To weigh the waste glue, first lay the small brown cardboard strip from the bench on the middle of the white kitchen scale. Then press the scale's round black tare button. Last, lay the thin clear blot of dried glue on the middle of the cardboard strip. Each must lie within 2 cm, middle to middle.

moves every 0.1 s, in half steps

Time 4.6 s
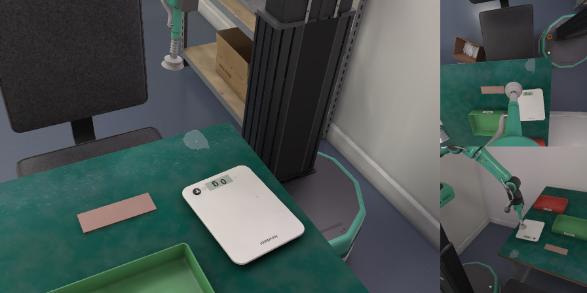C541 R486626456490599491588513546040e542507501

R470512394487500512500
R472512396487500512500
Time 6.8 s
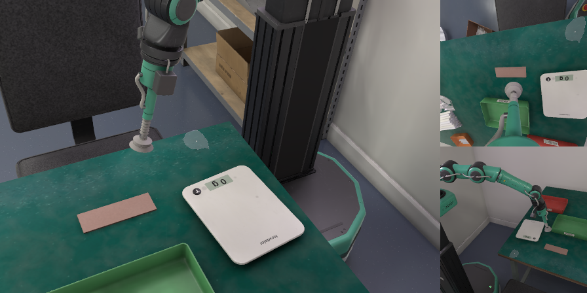C541 R476647419481596480586526544040e540549485

R502528501e500534500
R502532501e500538500
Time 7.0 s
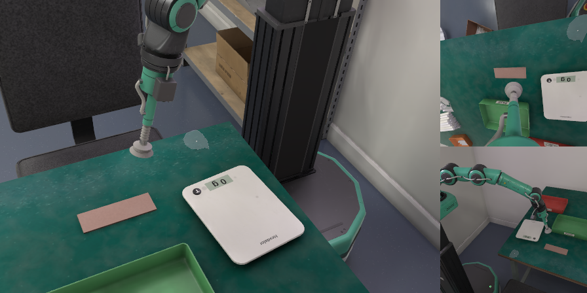C541 R475650419481596480586526544040e540553485

R502542501e500544500
R502538501e498540499
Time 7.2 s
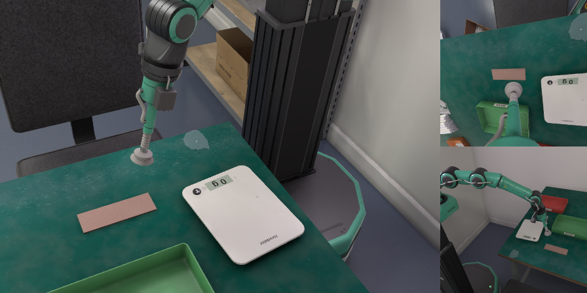C541 R475654419481596480586526544040e540557485

R502530501e500534500
R502532501e500536500
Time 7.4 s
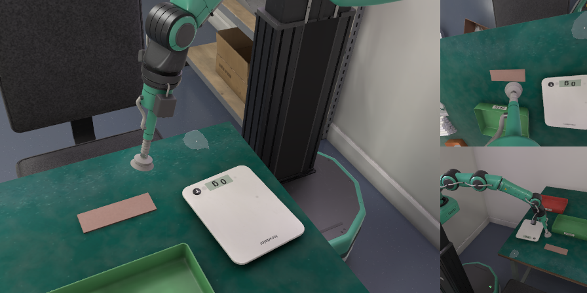C541 R475658419481596480586526544040e540561485

R502538501e500540500
R502536501e498538499
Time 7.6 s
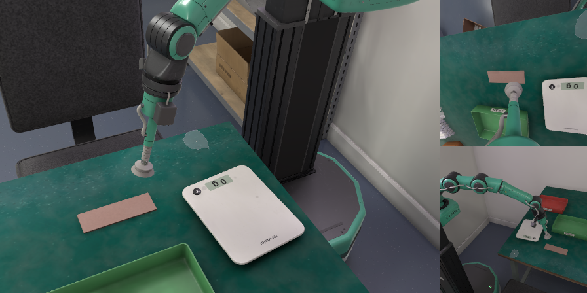C541 R475663419481596480586526544040e540565485

R502528501e500530500
R502524501e500528500
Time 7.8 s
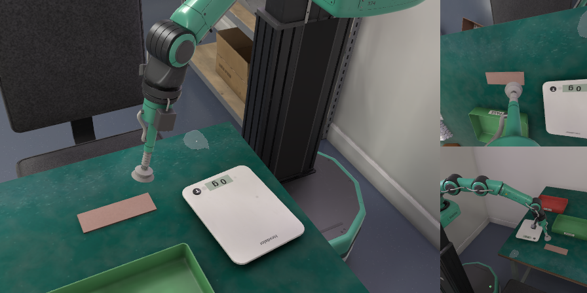C541 R475665419481596480586526544040e540569485

R502528501e500532500
R502530501e499534502
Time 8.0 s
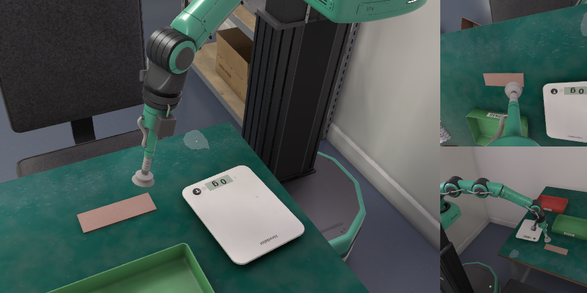C541 R475669419481596480586526544040e540572485

R502530501e499534502
R502532501e499534502
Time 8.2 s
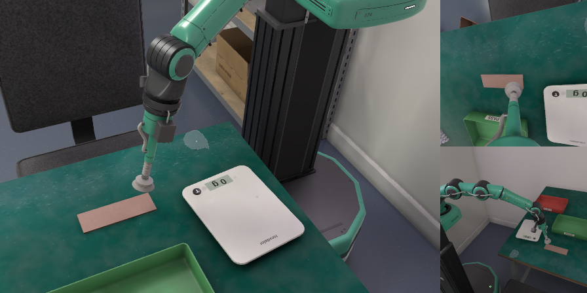C541 R475673419481596480586526544040e540576485

R502528501e499530502
R502516501e500522503
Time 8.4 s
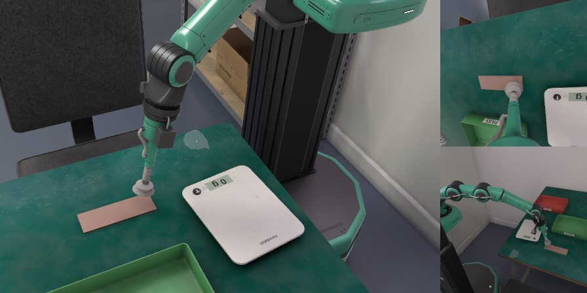C541 R475676419481596480586526544040e540579485

Re500510503
hold
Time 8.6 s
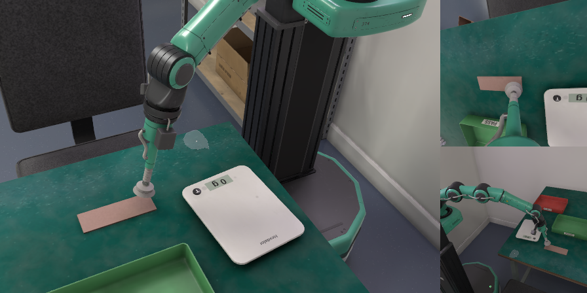C541 R476676419481596480586526544040e540580486

hold
hold
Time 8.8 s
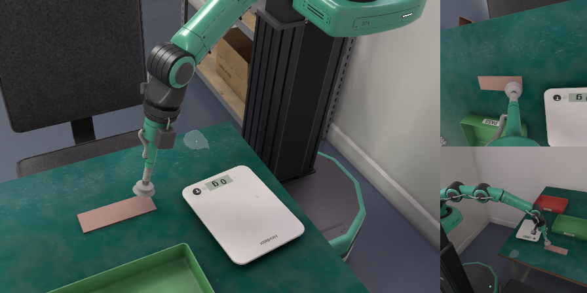C541 R475676419481596480586526544040e540580486

hold
R494520495499500502500
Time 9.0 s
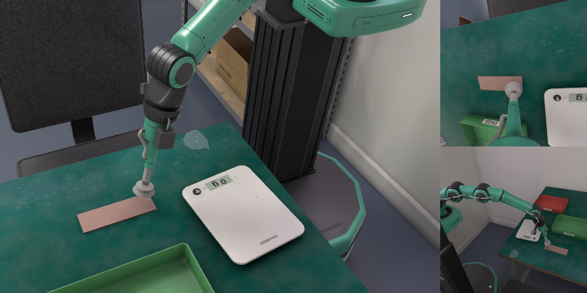C541 R475676419481596480586526544040e540580486

R488540489497500503500
R489546491
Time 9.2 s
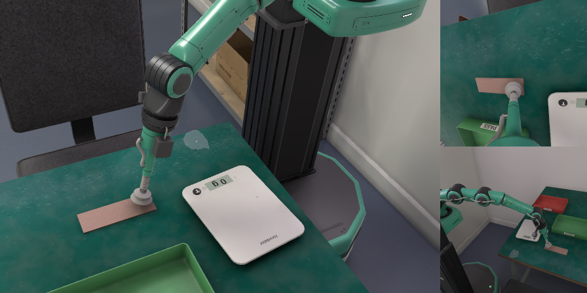C541 R474680418480596480586527544040e540586485

R491532489
R495526493
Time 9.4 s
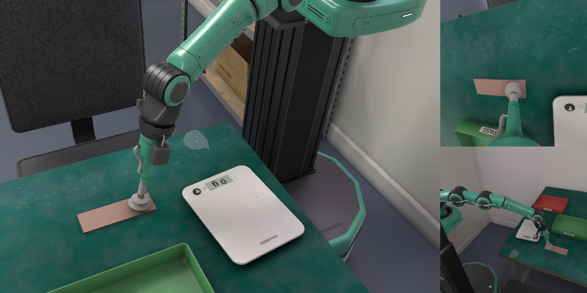C541 R473685417480596479586527543040e539592485

R498522496
R501516498
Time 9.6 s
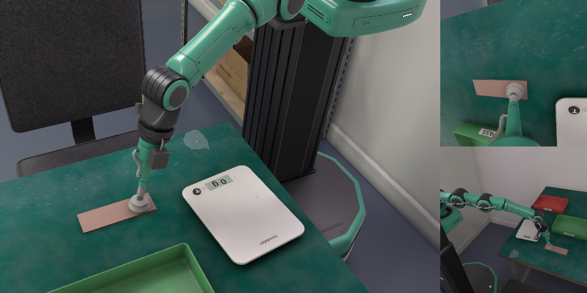C541 R472686416480596479586528543040e539596485

hold
hold
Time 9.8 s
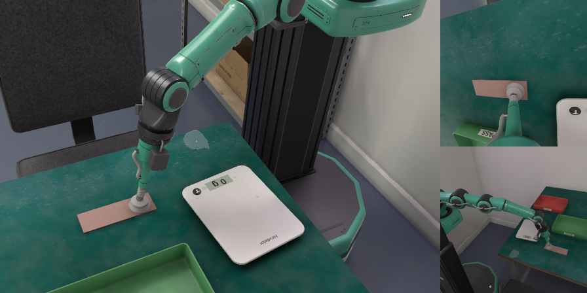C541 R472686416480596479586528543040e539598485

R503504503500500500460
hold
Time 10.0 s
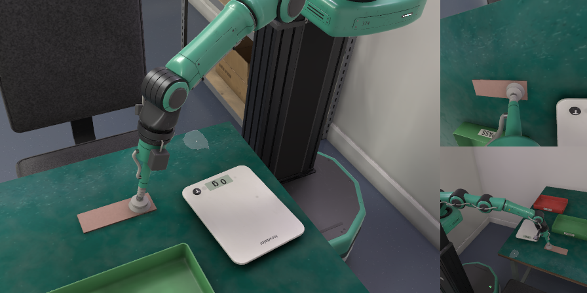C541 R472686416480596479586528543040e539598485

hold
hold
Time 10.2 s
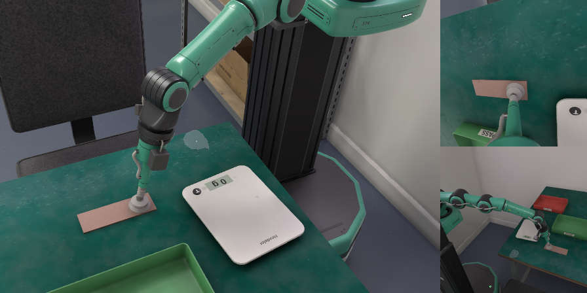C541 R472687416480596479586528543000e539598485

hold
hold
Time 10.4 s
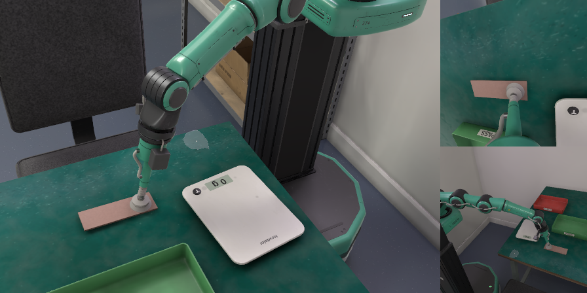C541 R473686417480596480586527543000e539599485

hold
hold
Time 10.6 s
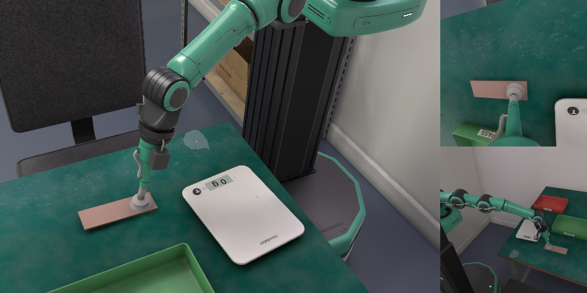C541 R473686417480596480586527543000e539598485

R504478498
R511450499
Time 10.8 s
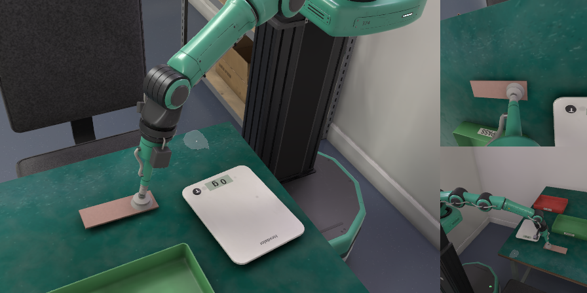C541 R473683417480596479586528543000e539595485

R528426498
R553430504
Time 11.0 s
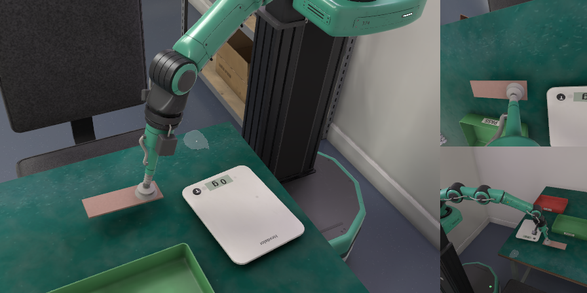C541 R477676417479596479586528543000e541583485

R577442503501500498500
R597464505
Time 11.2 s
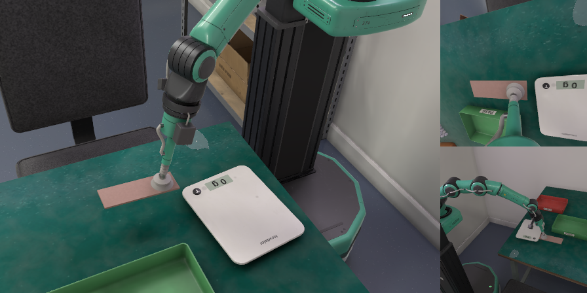C541 R486670417480596479586528543000e545571485

R607482506503500497500
R608494507
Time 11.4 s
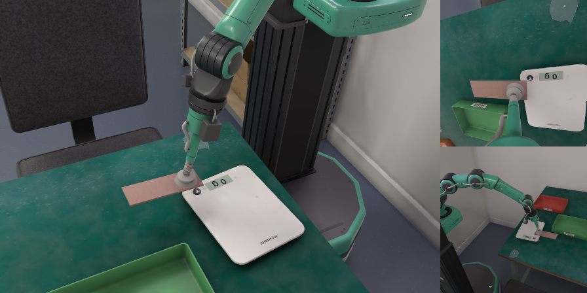C541 R498669418480596480586527544000e550562485

R610500508503500497500
R611502507
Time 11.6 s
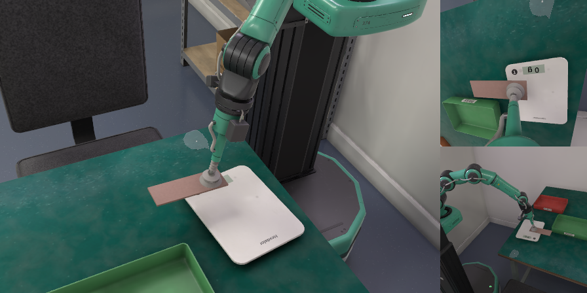C541 R508669419481596480586526544000e556556485

R607512506
R604522506504500498500
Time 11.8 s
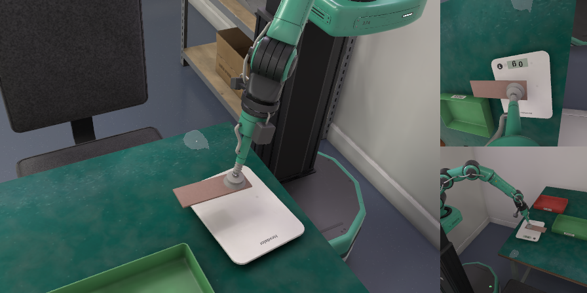C541 R523670420481596481586526544000e562553485

R588534506
R567540503
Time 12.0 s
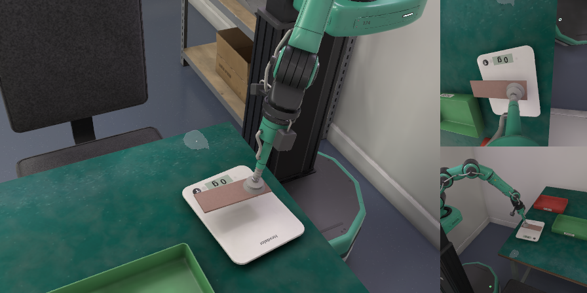C541 R532674420481597482586525544000e567552483

R543540503
R523532501498500499500
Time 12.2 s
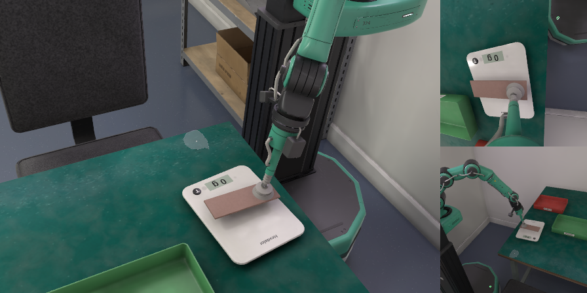C541 R536678420482597482586525544000e569554482

R510520501
R503508500
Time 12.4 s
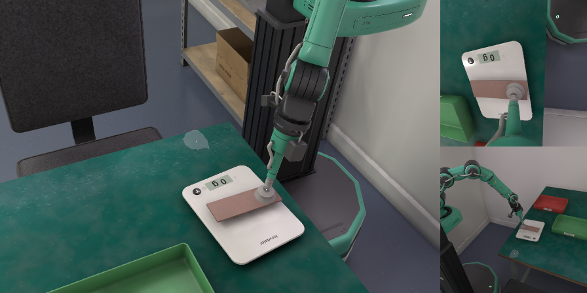C541 R537680420482597482586525544000e569555482

hold
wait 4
R497500497
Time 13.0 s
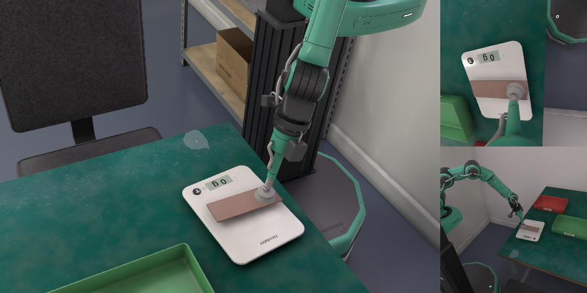C541 R537680420482597481586525544000e569555481

hold
hold
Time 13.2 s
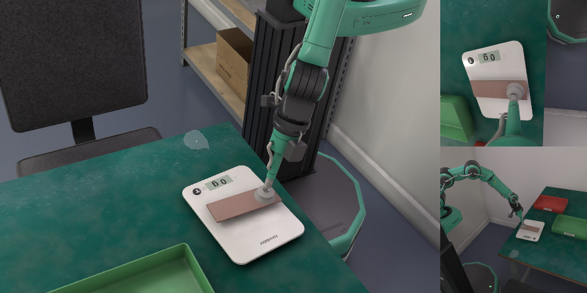C541 R536680420482597482586524544000e569555481

hold
R498502499
R498506496
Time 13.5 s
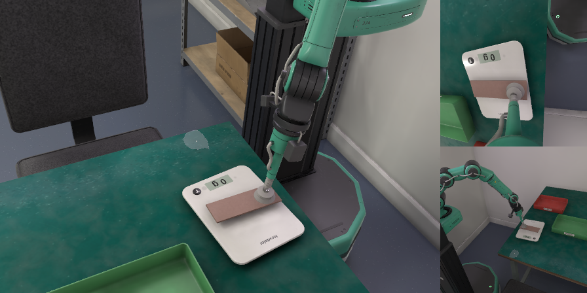C541 R536680420482597481586525544000e569555481

R495508493
R495508493
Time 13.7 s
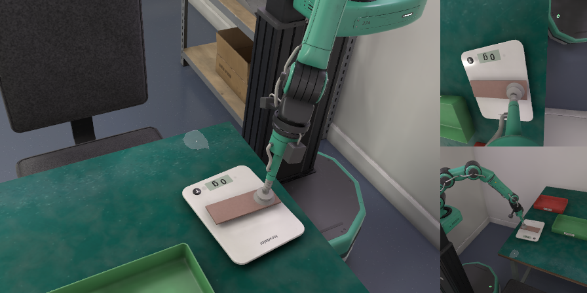C541 R536681419482597482586525544000e569556481

R495510496
R497512497
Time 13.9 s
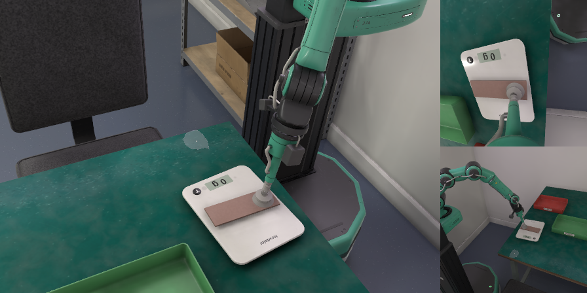C541 R536681419482597482586524544000e568557480

R498512499
R500500500
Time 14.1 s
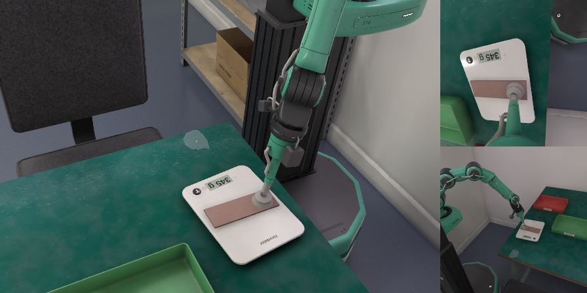C541 R535682419482597482586524544000e568558480

R500500500
hold
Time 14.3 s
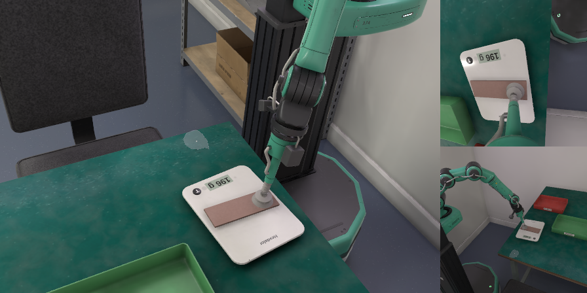C541 R535682419482597481586524544000e568557480

hold
hold
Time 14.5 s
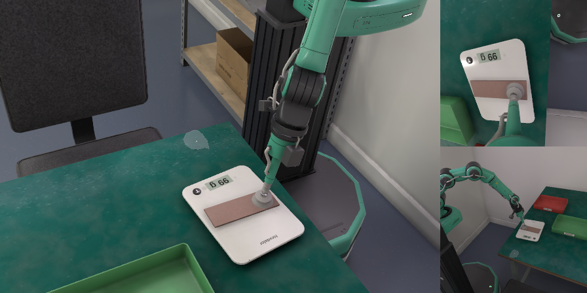C541 R535682419482597482586524544000e568557480

hold
R498500499500500500530
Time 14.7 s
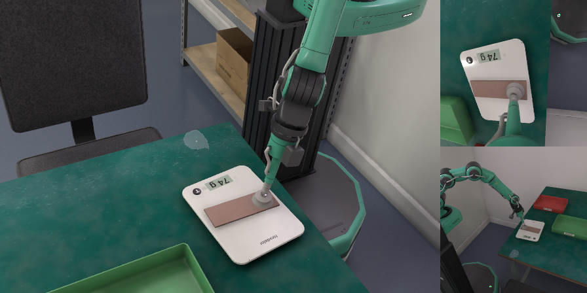C541 R535682419482597482586524544000e568557480

hold
hold
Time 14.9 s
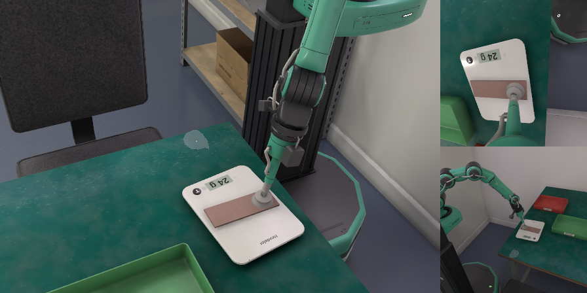C541 R535682419482597482586524544000e568557480

hold
hold
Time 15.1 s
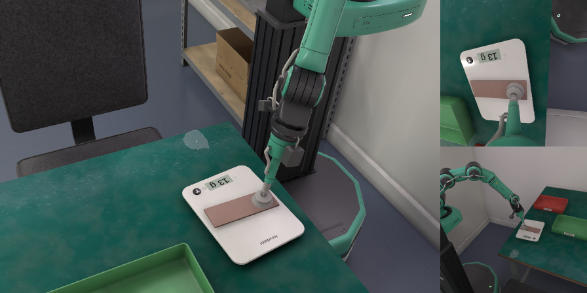C541 R535682419482597482586524544000e568557480

hold
hold
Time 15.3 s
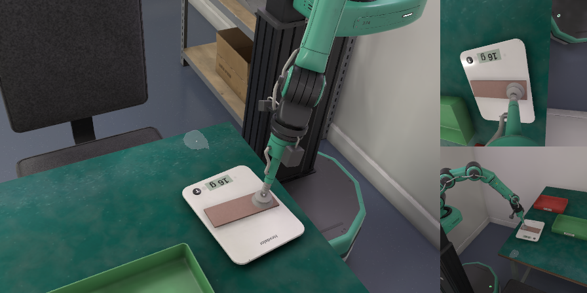C541 R535682419482597482586524544040e568557480

hold
R500502500
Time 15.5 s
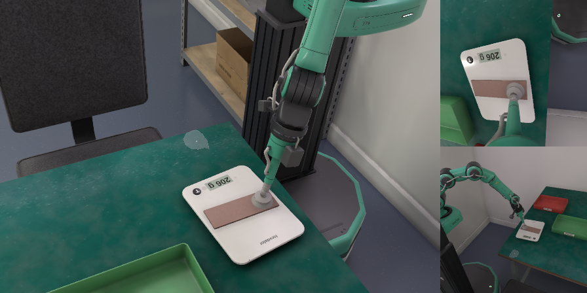C541 R535682419482597482586524544040e568557480

hold
hold
